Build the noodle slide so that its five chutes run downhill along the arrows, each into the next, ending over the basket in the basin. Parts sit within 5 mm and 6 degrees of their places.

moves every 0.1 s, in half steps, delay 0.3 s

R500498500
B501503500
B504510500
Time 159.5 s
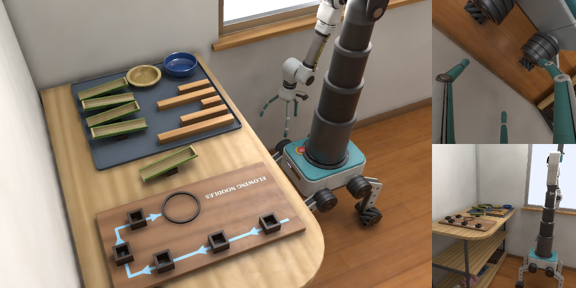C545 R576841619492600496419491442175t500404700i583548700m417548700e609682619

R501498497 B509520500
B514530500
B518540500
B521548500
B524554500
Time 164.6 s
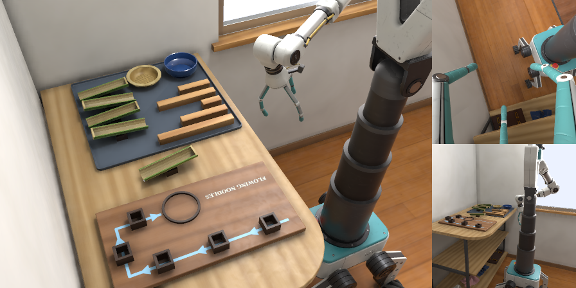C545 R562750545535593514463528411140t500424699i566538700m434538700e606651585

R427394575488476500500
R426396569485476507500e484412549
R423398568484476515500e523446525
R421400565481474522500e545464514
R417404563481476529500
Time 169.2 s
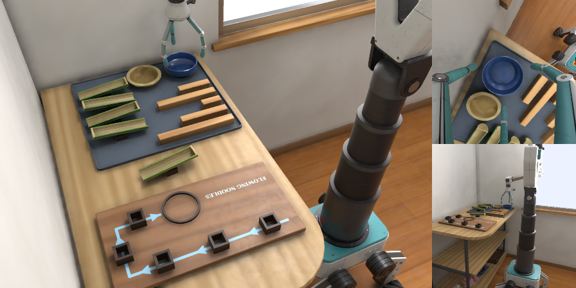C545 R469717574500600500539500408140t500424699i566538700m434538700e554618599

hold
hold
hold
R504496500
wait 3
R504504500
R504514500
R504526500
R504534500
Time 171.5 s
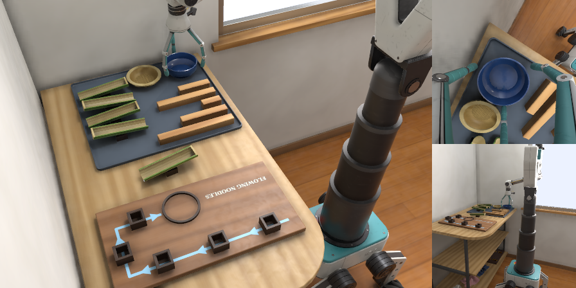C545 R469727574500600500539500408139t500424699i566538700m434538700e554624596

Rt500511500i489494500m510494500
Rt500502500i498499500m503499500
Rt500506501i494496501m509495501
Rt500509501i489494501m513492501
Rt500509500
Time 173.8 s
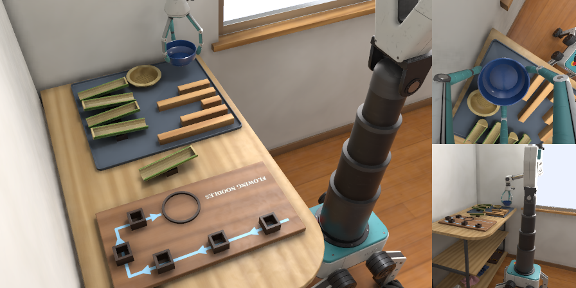C545 R469712571500600500540500408114t500437699i554531700m444532700e553614600

R512480348500486500500
R512482345498484501500
R511484343498482501500
R511486343498482501500
R511488343498484501500i490496500m511491501e453586416
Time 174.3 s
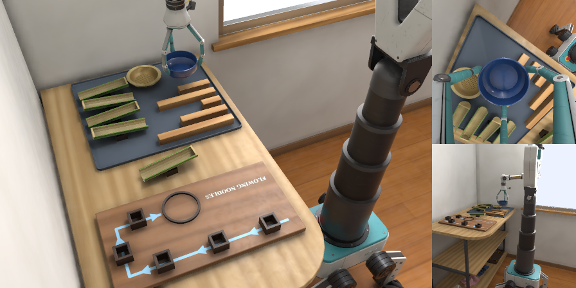C545 R471709544500600501546501411114t500437699i554531700m444532700e548624593

R511490343500484500500
R511492343500484500500
R511492343500484500500
R511494343498484501500i491494500m513491500
R511496343498484501500
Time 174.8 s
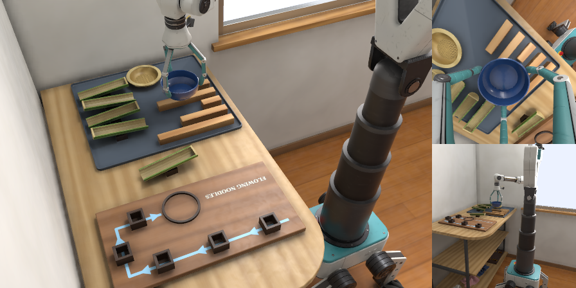C545 R472707514500600500555500417114t500437699i553532700m443532700e538641577

R513496342498482501500e448532393
R511498343498482501500e444518394
R511500343498484501500e447514391
R512502345499484503500
R512504345499484503500
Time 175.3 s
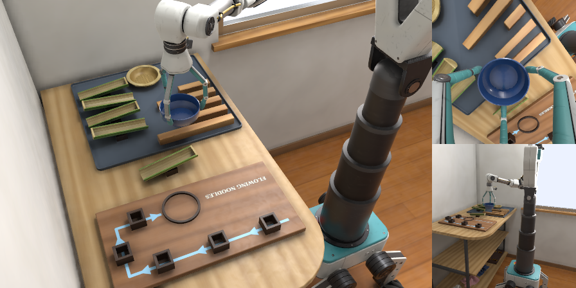C545 R474707483500600500564500424114t500437699i553531700m444532700e528650555

R512506345498484501500
R512508345500484500500
R512512345500484500500
R512516348498484501500
R510520353499484503500
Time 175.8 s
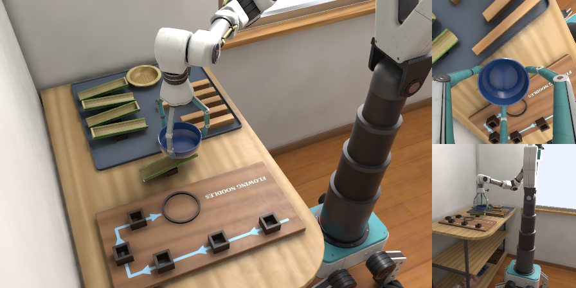C545 R475709453500600500572500431114t500437699i553531700m444532700e520653531

R510524368499486503500
R509528385
R509530414498494501500
R506528439
R505522463
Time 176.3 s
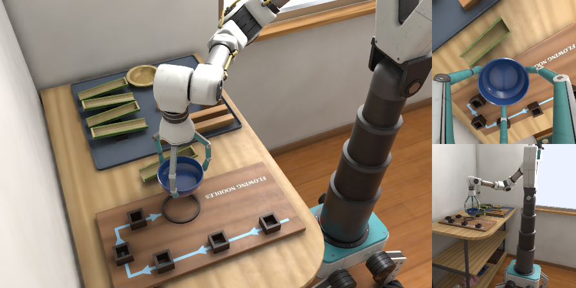C545 R477714425499600500579501438114t500437699i553531700m444532700e518652507

R504512481t499509501i492494500m513492500
R503504491
R502500496
hold
hold
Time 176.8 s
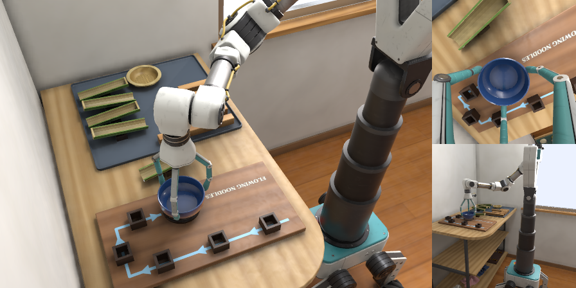C545 R477718417499600500580500439114t500437700i554531700m444532700e519652500

hold
R501500502
R500506504
R499514506t499509500i491496500
R500522504
R501520502
R503514501
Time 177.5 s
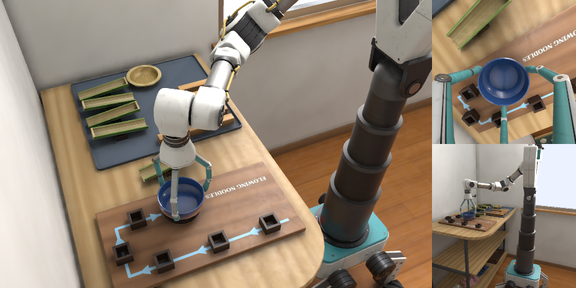C545 R477720417499600499580500439114t500437700i554531700m444532700e519652500

R502506499
hold
hold
hold
hold
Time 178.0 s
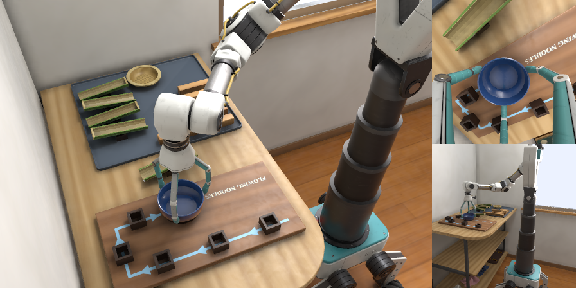C545 R477723418499600499580500439114t500437700i554531700m444532700e520653500

Rt500505500i496498500m506495500
Rt500501500i500500501m500501500
Rt500499500i501501500m499501500
Rt500498500i501501500m499501500
Rt500498500i502501500m498501500
Rt500498500i502501500m497501500
Rt500491500i508505500m492504500
Rt500490500i510506499m492505500
Rm494503499
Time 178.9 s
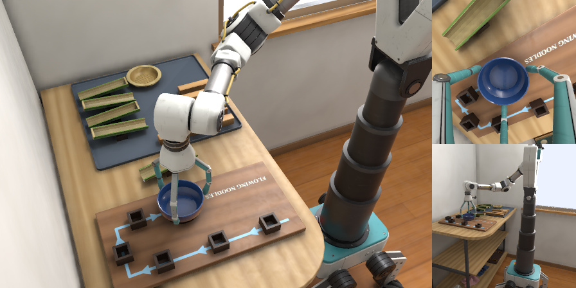C545 R477723418499600499580500439120t500433699i556532700m442534700e519653500

hold
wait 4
R502500499
hold
hold
hold
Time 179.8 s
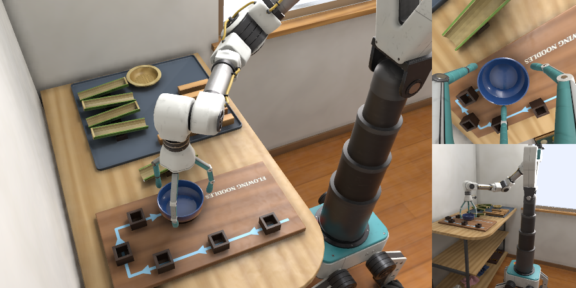C545 R477723418499600499580500439140t500424699i566538699m434538699e520653500

hold
R503492501
R503486501
R503470501
R501454502
R496442519
R489438545
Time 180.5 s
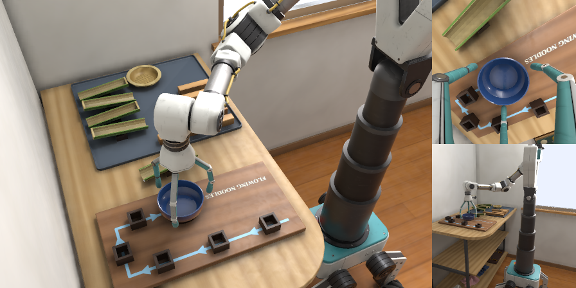C545 R477722418499600499580500439140t500424699i566538699m434538699e519653500

R477444583
R470454612502500499500
R465468634
R463478642
R462484645
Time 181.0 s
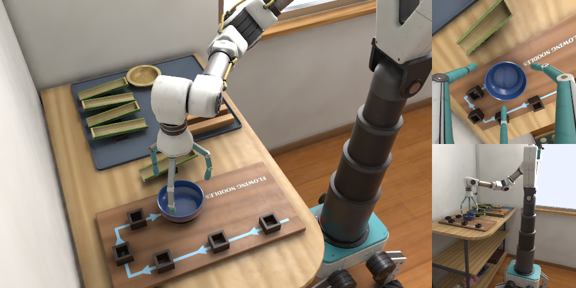C545 R474712425499600499580500439140t500424699i566538699m434538699e516651510

R461488646
R461492646
R461494646
R461498646
R461500646
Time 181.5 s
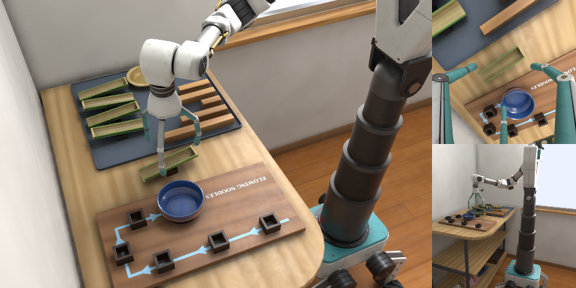C545 R467709454499600500579500439140t500424699i566538699m434538699e516648533

R461502646
R460502645
R460504645503498501500
R461506646
R461506646
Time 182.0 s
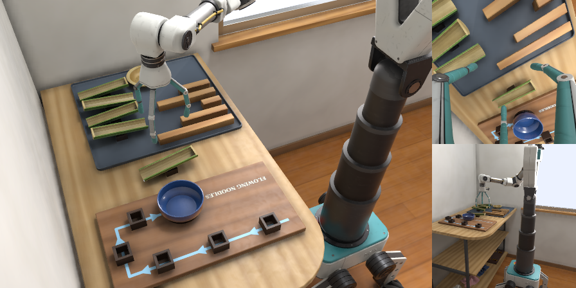C545 R458709482500600500580500439140t500424699i566538699m434538699e520642553

R461508646
R461508646
R461510646
R461512646
R461514644
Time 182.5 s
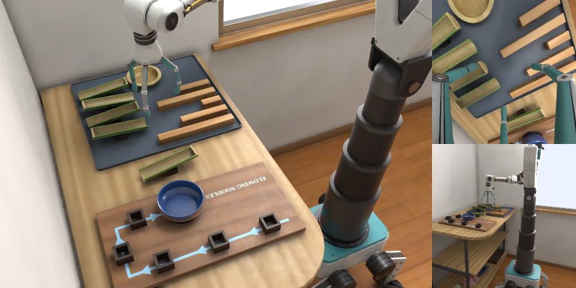C545 R450711511500600501580501440140t500424699i566538699m434538699e524635568

R462516641
R464518637
R467520626
R471520611
R478518588
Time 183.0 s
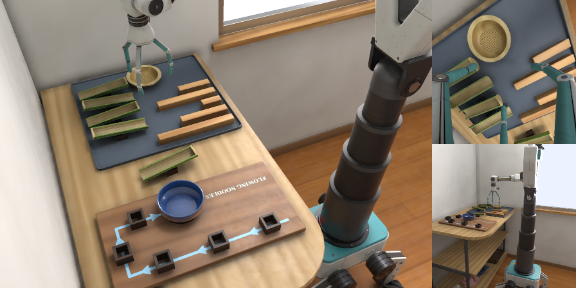C545 R442714539500600500580500440140t500424699i566538699m434538699e527629575

R486516564
R493512538
R497508521
hold
hold
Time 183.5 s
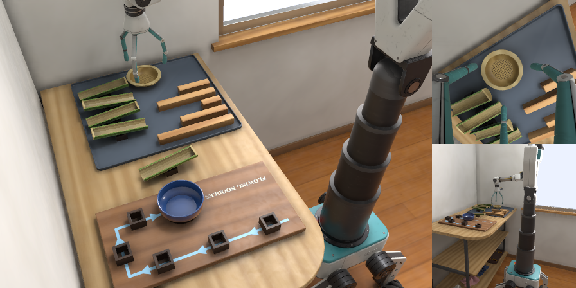C545 R437719559500600500580500440140t500424699i566538699m434538699e527628575

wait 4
R503496498
R505496497
hold
hold
hold
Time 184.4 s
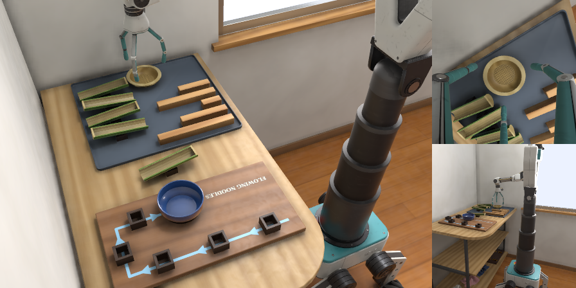C545 R436720561500600501580501440140t500424699i566538699m434538699e527628575

R503504498
R505514497499500498500
R505528497
R504534495
R502538496
R503536498
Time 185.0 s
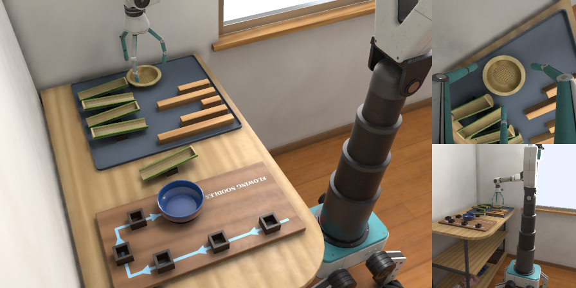C545 R436721560500600501580500440140t500424699i566538699m434538699e526629574

R503528501
R504518500
hold
hold
hold
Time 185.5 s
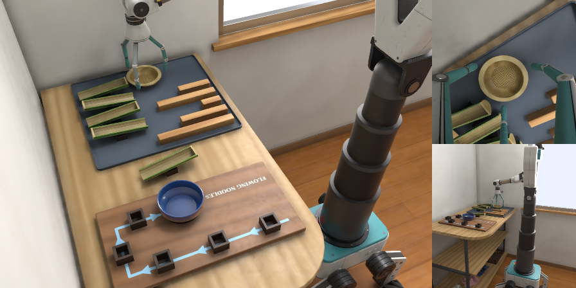C545 R436728560501600500580500440140t500424699i566538699m434538699e526632571

hold
Rt500506500i495497500m506497500
Rt500511500i490494500m511494500
Rt500512500i489494500m512494500
Rt500501500i498499500m502499500
Rt500504500i494497501m506496501
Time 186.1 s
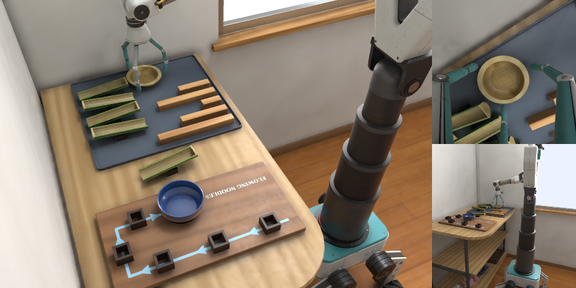C545 R436729560500600500580500440128t500429700i561535699m439535699e526633571

hold
R503492498m507496501
R503486498t500505500i494497500
R503470498
R502452499
R502438499i494496500
R503430498
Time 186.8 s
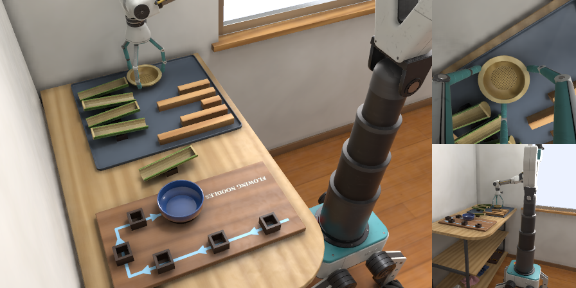C545 R436728560500600500580500440119t500434699i557533700m443533700e526632572

R504436500
R504452500
hold
hold
R503492498
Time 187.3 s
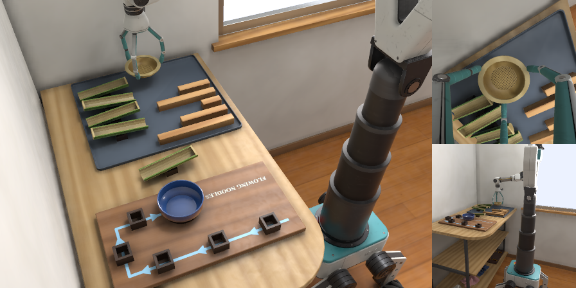C545 R436717560500600501580500440119t500434699i557533699m443533700e527627576

hold
hold
hold
hold
R505492490
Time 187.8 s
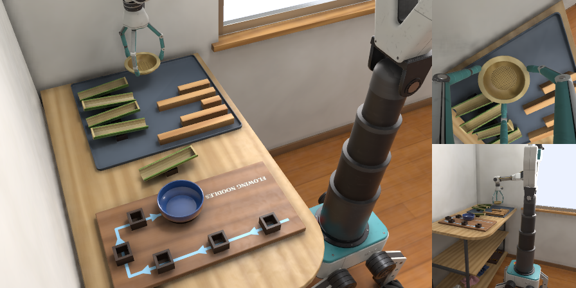C545 R436716560500600500580500440119t500434699i557533699m443533700e527627576

R508488476
R519480445
R528476413
R536472386
R540474370
R541478364
R542480362
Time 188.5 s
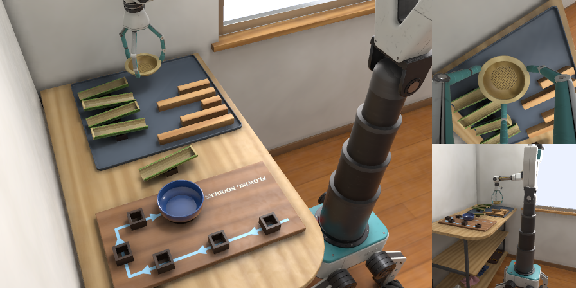C545 R439713551500600500580500440119t500434699i557533699m443533700e527627576

R542482362
R543484359
R543486359
R543486359497500499500
R543488359
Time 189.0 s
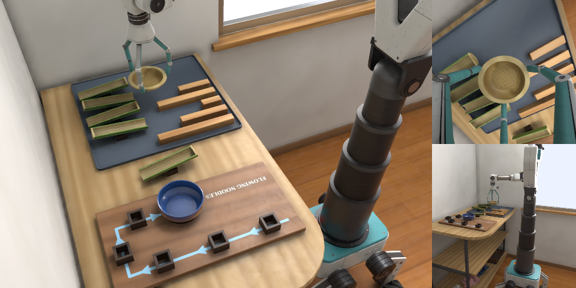C545 R446709525500600501580500440119t500434699i557533699m443533700e525632571

R544490360
R543490359
R543492359
R543494359
R543494359
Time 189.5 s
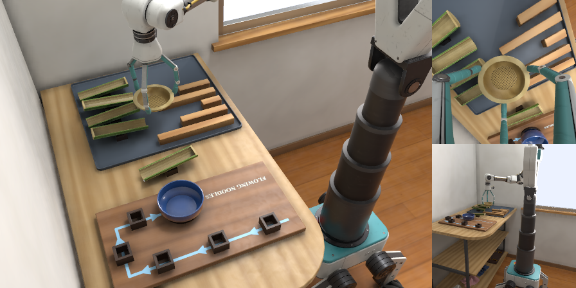C545 R454708498500600500580500440119t500434699i557533699m443533700e521639559

R543496359
R543496359
R541498360
R541500360
R543502359
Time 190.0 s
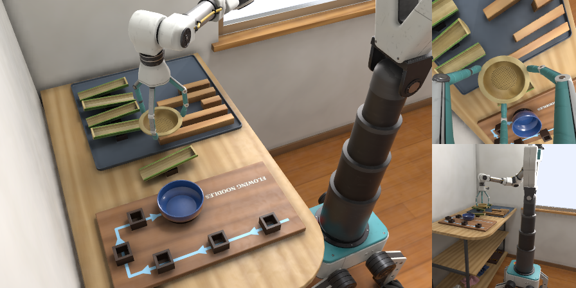C545 R462707470501600500580499440119t500434699i557533699m443533700e517645541

R544502360t500504501i494497501m507497500e498518390
R543506363
R541508367
R537510379498500501500
R534512393
